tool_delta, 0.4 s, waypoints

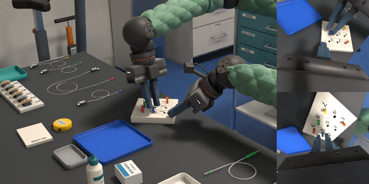R 7 587 1192, 15 96 -22, 83 0 56, 15. L 62 602 1155, -74 64 21, 28 0 96, 0. Camera 1437, -2 42 91, 100 6 0

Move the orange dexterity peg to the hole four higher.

R506532480 L497500503500499500501
